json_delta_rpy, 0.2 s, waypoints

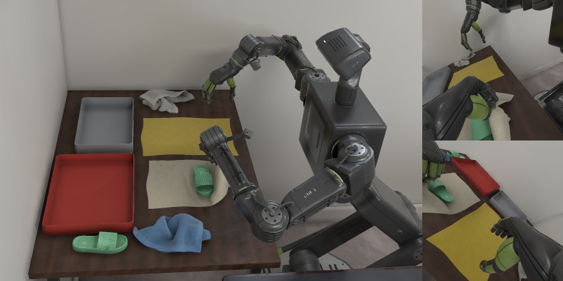R 360 -305 955, 1 0 -100, 98 22 1, 69, tips 15 5 124, 21 89 126, 4 89 125, -13 89 121, -27 92 108. L 375 -3 892, -27 -8 -96, -2 100 -8, 0, tips 15 -51 119, 22 -59 125, 4 -56 123, -13 -54 122, -27 -56 109. Base. Camera 640 1390 1935, -12 -82 -56, -99 11 6

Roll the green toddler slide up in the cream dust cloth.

{"right": {"position": {"x": 0.2, "y": 0.2, "z": 0.0}, "thumb": {"thumb_x": 0.1, "thumb_y": 0.6, "thumb_z": -0.1}, "index": {"index_x": -0.1, "index_y": -0.6, "index_z": 0.0}, "middle": {"middle_x": 0.7, "middle_y": 0.0, "middle_z": 0.0}, "ring": {"ring_x": 0.1, "ring_y": -0.6, "ring_z": 0.0}, "little": {"little_x": 0.1, "little_y": 0.2, "little_z": -0.1}}, "left": {"position": {"x": 17.8, "y": 0.0, "z": 6.4}, "rotation": {"roll": 0.1, "pitch": 4.1, "yaw": 0.0}, "thumb": {"thumb_x": 4.0, "thumb_y": -18.0, "thumb_z": -10.0}, "index": {"index_x": -2.2, "index_y": 18.7, "index_z": -8.0}, "middle": {"middle_x": 0.6, "middle_y": 4.8, "middle_z": -2.2}, "ring": {"ring_x": 0.0, "ring_y": -0.7, "ring_z": 0.0}, "little": {"little_x": 0.1, "little_y": -0.8, "little_z": 0.0}}, "base": {"forward": -0.1, "left": 0.0, "turn_left": 0.0}}
